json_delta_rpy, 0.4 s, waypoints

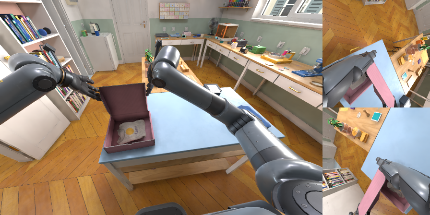R 615 43 326, 36 90 -24, 41 -39 -83, 28, tips 58 103 74, 33 143 96, 6 153 101, -22 145 97. L 611 182 326, 41 -88 -25, -38 -41 83, 29, tips 58 -103 74, 33 -143 96, 6 -154 101, -22 -145 97. Base. Head -9 43. Camera 132 -12 581, 72 -11 -68, -15 -99 0

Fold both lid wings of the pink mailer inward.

{"right": {"position": {"x": 0.3, "y": 1.0, "z": 0.3}, "rotation": {"roll": 0.6, "pitch": -0.1, "yaw": 0.1}, "thumb": {"thumb_x": 0.8, "thumb_y": 0.1, "thumb_z": 0.0}, "index": {"index_x": 0.5, "index_y": 0.0, "index_z": 0.0}, "middle": {"middle_x": 0.0, "middle_y": -0.4, "middle_z": -0.3}, "ring": {"ring_x": 0.8, "ring_y": -3.7, "ring_z": 4.4}}, "left": {"position": {"x": 0.0, "y": -1.9, "z": -0.2}, "rotation": {"roll": -0.9, "pitch": 0.1, "yaw": -0.1}, "grip": 0.29, "thumb": {"thumb_x": 0.7, "thumb_y": -0.3, "thumb_z": 0.3}, "index": {"index_x": 0.5, "index_y": 0.0, "index_z": 0.0}, "middle": {"middle_x": 0.0, "middle_y": 1.5, "middle_z": 1.9}, "ring": {"ring_x": 1.0, "ring_y": 4.1, "ring_z": 3.8}}, "head": {"pan": -0.1, "tilt": 0.0}}
